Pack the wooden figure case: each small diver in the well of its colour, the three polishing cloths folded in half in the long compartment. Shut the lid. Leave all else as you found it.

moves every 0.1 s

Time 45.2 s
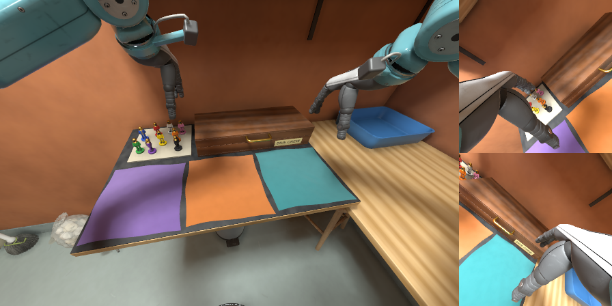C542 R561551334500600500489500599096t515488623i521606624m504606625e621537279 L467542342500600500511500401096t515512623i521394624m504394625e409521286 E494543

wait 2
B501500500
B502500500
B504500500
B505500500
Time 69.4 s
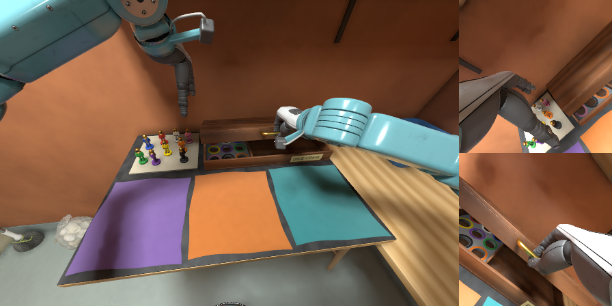C543 R538571347496593536489464593000t513544623i517551624m506545563e611551286 L474542343500600500505500400096t515512623i521394624m504394625e413521291 E497543

R499481509503500500500
R499481509503500500500
R499481510503500501500
R499481511503500501500e497490504
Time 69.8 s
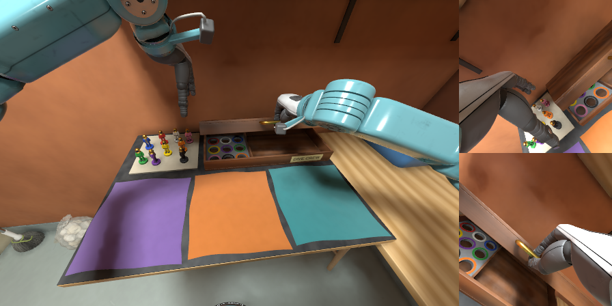C543 R537564351496592539490461591000t513544623i517551624m506545563e610549287 L474542343500600500505500400096t515512623i521394624m504394625e413521291 E497543

R499481512504500500500
R499482513504500500500
R499483513
R498483514503500501500
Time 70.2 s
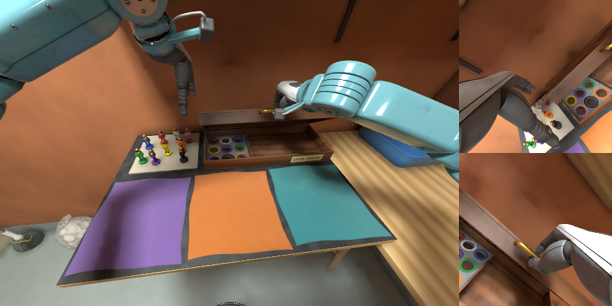C543 R537558356495591542490458590000t513544623i517551624m506545563e608545289 L474542343500600500505500400096t515512623i521394624m504394625e413520291 E497543

R498483514504500501500
R499484514504499500500
R499486513503499500500
R499488510503500500500
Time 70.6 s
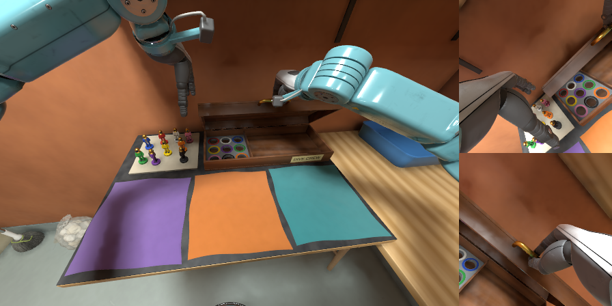C543 R536552363495589545490454588000t513544623i517551624m506545563e605544291 L474542343500600500505500400096t515512623i521394624m504394625e413520291 E497543

R499491507
R500493504
hold
hold
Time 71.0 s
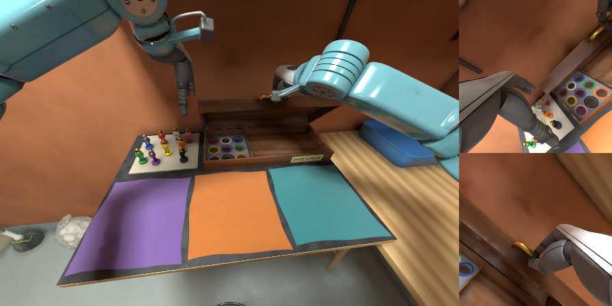C543 R536551365495588547490453588000t513544623i517551624m506545563e604543292 L474542343500600500505500400096t515512623i521394624m504394625e413520291 E497543

R500496499501500501500
hold
hold
R500495502
R500493504502500500500
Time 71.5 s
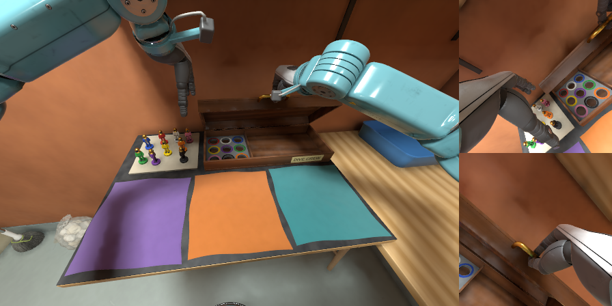C543 R536550366495588547490453588000t513544623i517551624m506545563e604543292 L474542343500600500505500400096t515512623i521394624m504394625e413520291 E497543

R499491508
R499489510502500500500
R499487513503500501500
R498487516504500501500
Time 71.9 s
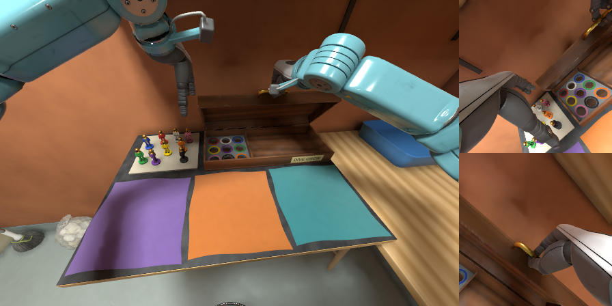C543 R535548370495587548491451587000t513544623i517551624m506545563e602542293 L474542343500600500505500400096t515512623i521394624m504394625e413520291 E497543

R498487518504499500500
R498487518504499500500
R498488518
R498489518504500501500
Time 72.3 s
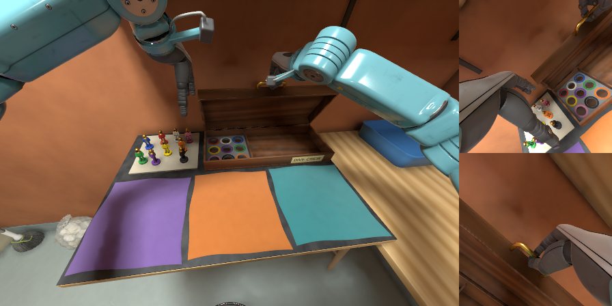C543 R534545378494586551490448585000t513544623i517551624m506545563e599541296 L474542343500600500505500400096t515512623i521394624m504394625e413520291 E497543

R497490518504500501500
R497490519504500501500
R497490519504500500500
R497491519504500500500
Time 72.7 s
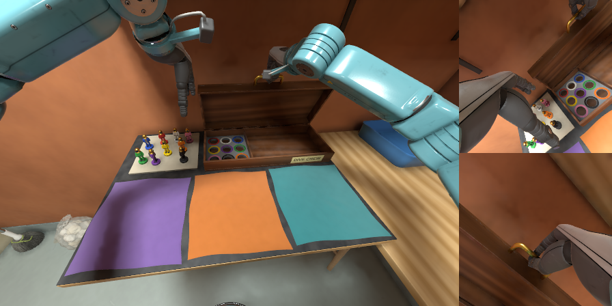C543 R533542386494583555491445583000t513544623i517551624m506545563e594541298 L474542343500600500505500400096t515512623i521394624m504394625e413520291 E497543

R498493519504500500500
R498494519504499501500
R498495520
R498496519503500500500
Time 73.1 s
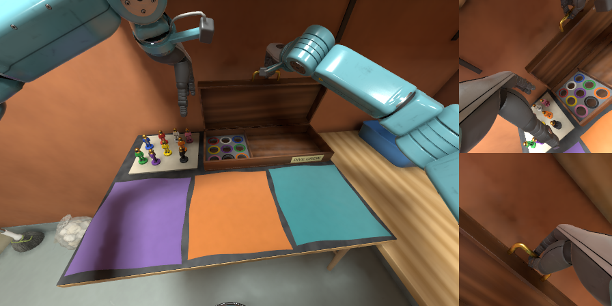C543 R533541393493581558491442581000t513544623i517551624m506545563e590540300 L474542343500600500505500400096t515512623i521394624m504394625e413520291 E497543

R498497517503500500500
R499498514503500500500
R499498511
R499497507
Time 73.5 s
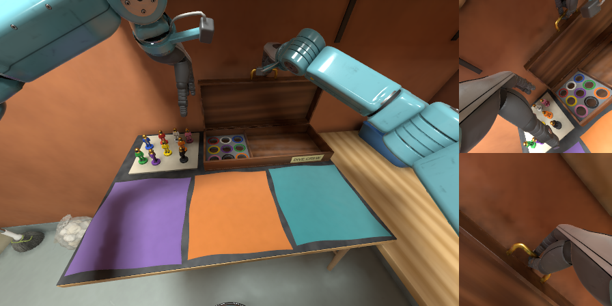C543 R532542401493579561491439579000t513543623i517550624m506545563e586540302 L474542343500600500505500400096t515512623i521394624m504394625e413520291 E497543

R500497503501500501500
hold
hold
R500497500
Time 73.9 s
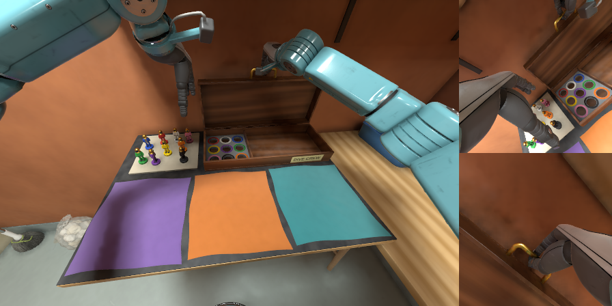C543 R532541402493579561491438578000t513543623i517550624m506545563e585540302 L474542343500600500505500400096t515512623i521394624m504394625e413520291 E497543

R500497501
R500497503
R500497504
R500497504
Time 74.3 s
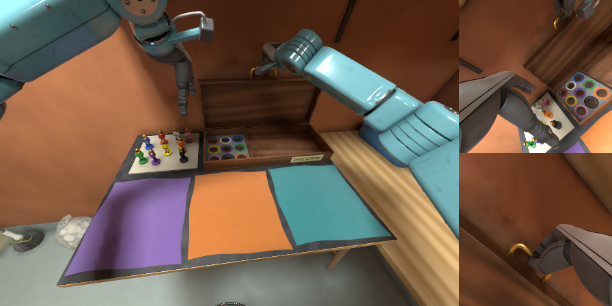C543 R531541403493579561491438578000t513543623i517550624m506545563e584540302 L474542343500600500505500400096t515512623i521394624m504394625e413520291 E497543

R500497504
R499498503
R500498502
hold
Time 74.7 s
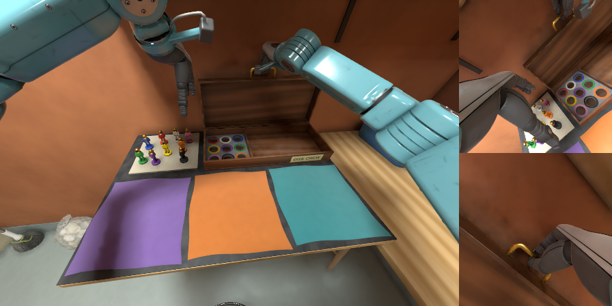C543 R531541404493579561491438578000t513543623i517550624m506545563e583540303 L474542343500600500505500400096t515512623i521394624m504394625e413520291 E497543

R500497500
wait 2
R500500500t503515494i502487494
R500501500t500499500i500499500
Ri500501500
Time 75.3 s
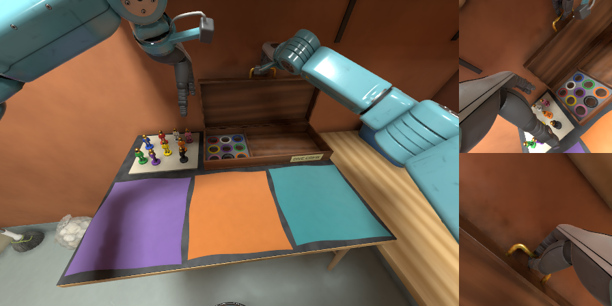C543 R531542405493579561491438578000t513541624i517551624m506545563e582540303 L474542343500600500505500400096t515512623i521394624m504394625e413520291 E497543

Rt500500499i500502500
R501499499t500502499i500502500
Rt501501499i500503500
Rt502493500i499510501m500498503
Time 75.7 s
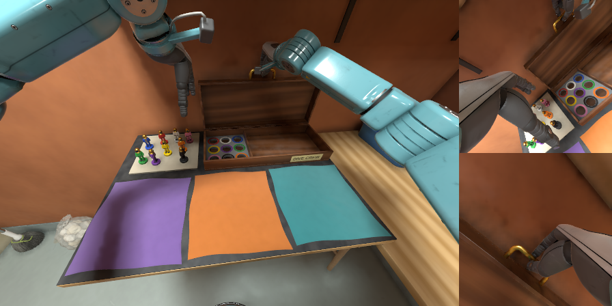C543 R531541405493578562491438578000t513537624i517553624m506545563e583540303 L474542343500600500505500400096t515512623i521394624m504394625e413520291 E497543

Rt502491500i498511501m500499503
Rt502491500m500499507
Rt501496500m500501505
Ri500502500m500500504
